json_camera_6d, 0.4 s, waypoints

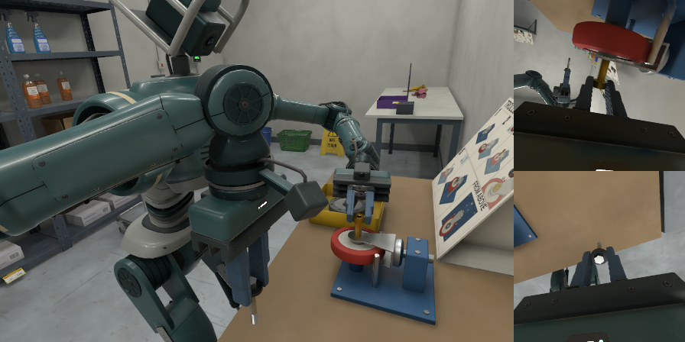R -7 130 354, 8 93 35, -56 33 -76, 25. L 190 83 573, -30 57 -77, 95 7 -31, 21. Base. Camera 419, -7 -93 -35
{"right": {"position": [-0.007, 0.130, 0.354], "rotation": [0.828, 0.138, -0.543, -0.555, 0.333, -0.762], "gripper": 0.025}, "left": {"position": [0.190, 0.083, 0.573], "rotation": [0.122, 0.822, 0.556, 0.947, 0.072, -0.313], "gripper": 0.021}, "base": [0.000, 0.000, 0.000]}

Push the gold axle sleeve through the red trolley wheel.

{"right": {"position": [-0.007, 0.130, 0.355], "rotation": [0.830, 0.137, -0.540, -0.552, 0.332, -0.765], "gripper": 0.000}, "left": {"position": [0.191, 0.093, 0.577], "rotation": [0.124, 0.822, 0.556, 0.946, 0.071, -0.316], "gripper": 0.000}, "base": [0.000, 0.000, 0.000]}
